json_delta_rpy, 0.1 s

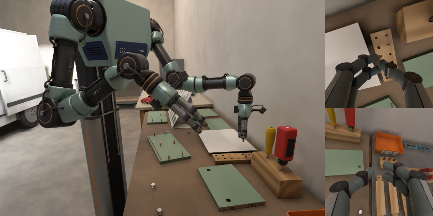R 483 -241 285, 73 12 -67, 44 -83 33, 14, tips 0 -16 145, 12 15 146, -12 15 147. L 573 145 116, 0 0 -100, 15 -99 0, 0, tips 0 7 144, 12 -9 146, -12 -2 144. Base. Camera 617 -701 458, -44 86 -25, 89 45 -4

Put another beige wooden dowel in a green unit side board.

{"right": {"position": {"x": 0.8, "y": -0.2, "z": -0.4}}, "left": {"position": {"x": 0.6, "y": 0.0, "z": -0.4}}, "base": {"forward": -2.5, "left": 0.1, "turn_left": 0.3}}
